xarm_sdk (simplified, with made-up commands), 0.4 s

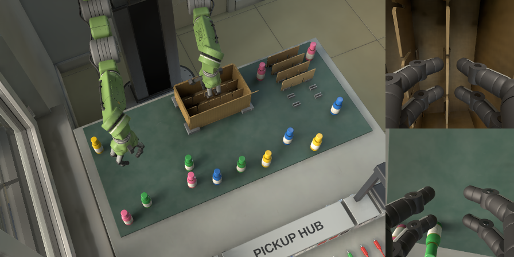R 586 -292 156, 0 0 -100, -26 96 0, 31, tips 19 -23 146, 18 23 147, -18 23 146, -18 -24 147. L 410 107 94, -11 1 -99, -99 1 11, 13, tips 18 15 147, 18 -15 146, -18 -14 146, -18 14 146. Base. Camera 1333 -285 1647, -45 15 -88, 39 92 -4
right.set_servo_cartesian([586.3, -291.9, 155.8, -179.9, 0.0, -164.8])
right.set_gripper_position(207)
right.move_thumb(18.7, -23.4, 146.5)
right.move_index(18.4, 23.3, 146.6)
right.move_middle(-18.4, 22.8, 146.2)
right.move_ring(-18.4, -23.6, 146.7)
left.set_servo_cartesian([410.3, 107.5, 94.4, 173.7, 0.5, -90.4])
left.set_gripper_position(90)
left.move_thumb(18.4, 14.7, 146.6)
left.move_index(18.4, -14.7, 146.3)
left.move_middle(-18.4, -14.4, 146.4)
left.move_ring(-18.4, 13.9, 146.2)
base.move(0.0, 0.0, 0.0)

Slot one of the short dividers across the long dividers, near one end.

right.set_servo_cartesian([586.0, -292.1, 156.0, -179.9, 0.0, -164.8])
right.set_gripper_position(210)
right.move_thumb(18.7, -23.5, 146.4)
right.move_index(18.4, 23.4, 145.9)
right.move_middle(-18.4, 23.1, 146.2)
right.move_ring(-18.4, -23.8, 145.9)
left.set_servo_cartesian([411.2, 113.1, 149.4, 174.3, 0.7, -90.4])
left.move_thumb(18.4, 14.2, 146.8)
left.move_index(18.4, -14.7, 146.2)
left.move_middle(-18.4, -14.1, 145.9)
left.move_ring(-18.4, 14.7, 146.4)
base.move(0.2, -0.2, 0.0)
